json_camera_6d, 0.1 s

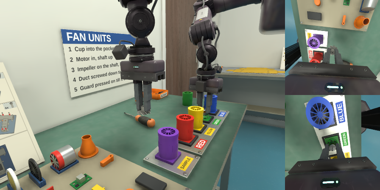R 239 54 654, 4 97 25, 70 15 -70, 22. L 3 29 459, 4 97 25, -81 -11 57, 14. Base. Camera 281, -4 -97 -25
{"right": {"position": [0.239, 0.054, 0.654], "rotation": [0.714, -0.201, 0.671, 0.700, 0.153, -0.698], "gripper": 0.022}, "left": {"position": [0.003, 0.029, 0.459], "rotation": [-0.580, 0.230, -0.782, -0.814, -0.113, 0.570], "gripper": 0.014}, "base": [0.000, 0.000, 0.000]}

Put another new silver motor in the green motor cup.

{"right": {"position": [0.239, 0.060, 0.656], "rotation": [0.713, -0.203, 0.671, 0.700, 0.152, -0.698], "gripper": 0.034}, "left": {"position": [0.003, 0.029, 0.459], "rotation": [-0.580, 0.229, -0.782, -0.814, -0.113, 0.570], "gripper": 0.007}, "base": [0.000, 0.000, 0.000]}
